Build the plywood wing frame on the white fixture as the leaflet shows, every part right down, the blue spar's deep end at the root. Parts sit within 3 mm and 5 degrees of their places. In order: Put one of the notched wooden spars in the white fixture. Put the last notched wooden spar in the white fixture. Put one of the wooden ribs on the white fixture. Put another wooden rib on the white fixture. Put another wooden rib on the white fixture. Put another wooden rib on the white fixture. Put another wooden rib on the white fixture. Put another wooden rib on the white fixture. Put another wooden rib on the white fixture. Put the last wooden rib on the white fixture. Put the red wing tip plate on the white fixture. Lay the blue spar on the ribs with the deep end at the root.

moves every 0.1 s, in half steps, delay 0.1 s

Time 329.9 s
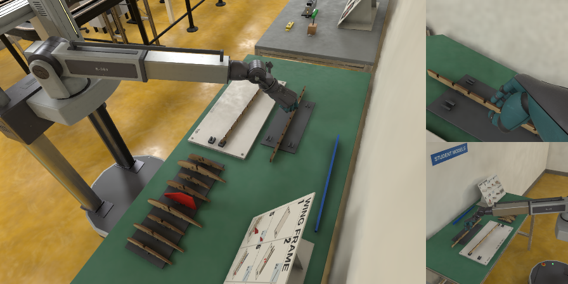C548 R556683460511596525588502453016t515533622i524564623m506564622r491531578l482532570e498630460

R516508488
R504502496
hold
hold
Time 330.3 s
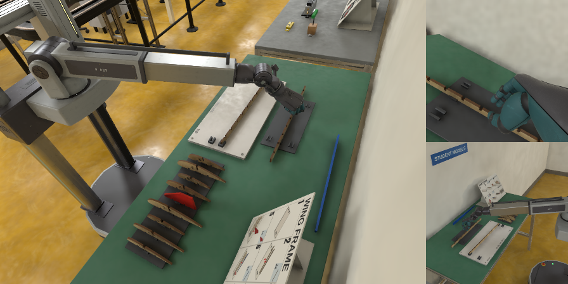C548 R560684458512596525589501454017t515532622i524564623m506564622r492531578l482532570e503632457

hold
hold
R500518498
R498534498500502500500
R498538498
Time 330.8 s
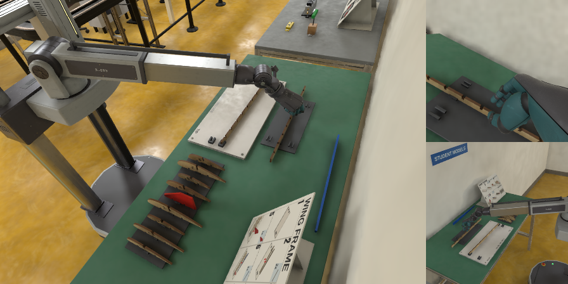C548 R560687458512596525589501454017t515532622i524564623m506564622r492531578l482532570e503633457

R500532498
R500518498
hold
hold
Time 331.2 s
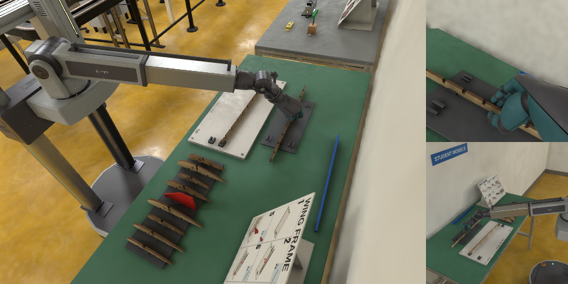C548 R560692458512596525588501453017t515532622i524564623m506564622r492531578l482532570e503639457

R500500498t500504500i500498500m500498501
Rt500505500i500496499m500496500
Rt500505500m500496500
Rt500504500i500497500m500495500
Rt500504500i500499500m500495500
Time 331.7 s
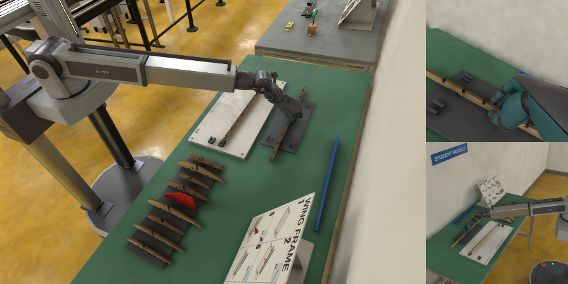C548 R560692458512596525588501453010t515536622i524560622m506560623r492531578l482532570e503639457

Rt500504500m500495500
Rt500504500i500499500m500495500
Rt500499500i500496499m500500499
Ri500495499m500500499
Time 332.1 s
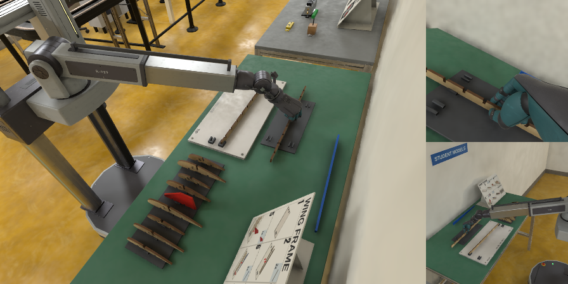C548 R560692458512596525588501453005t515538623i524559622m507557624r492531578l482532570e503639457

hold
Ri500499500
Rt501510497i499499500m499497499r500500498
Rt502517493i499495498m499493497r500499496l501500497
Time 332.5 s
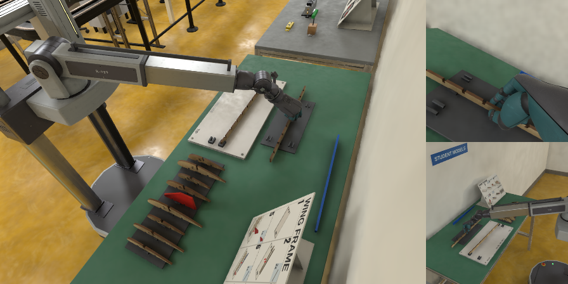C548 R560692458512596525588501453005t515536623i524555621m507557623r492531578l482532570e503639457

Rt502522490i498492497m499490495l502499496
Rt502519492i498490497r500499496
R500490498500498500500t502516493i498491497m500491496r500499496l502500496
R500476498500496498500t501514494i498492498m500492497r500499496l501499496
